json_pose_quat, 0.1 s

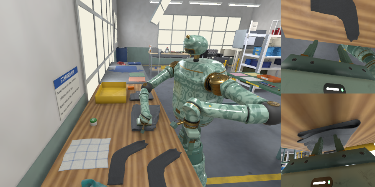R 394 -96 836, -16 -62 -77, 96 -26 1, 35. L 355 400 1020, -1 0 -100, -34 -94 1, 66. Base. Camera 775 879 1518, -32 -88 -36, -94 33 2
{"right": {"position": [0.394, -0.096, 0.836], "rotation": [0.209, 0.748, 0.570, -0.268], "gripper": 0.035}, "left": {"position": [0.355, 0.400, 1.020], "rotation": [0.002, 0.985, -0.174, -0.005], "gripper": 0.066}, "base": [0.000, 0.000, 0.000]}

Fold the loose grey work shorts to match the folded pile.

{"right": {"position": [0.394, -0.095, 0.836], "rotation": [0.208, 0.748, 0.570, -0.267]}}
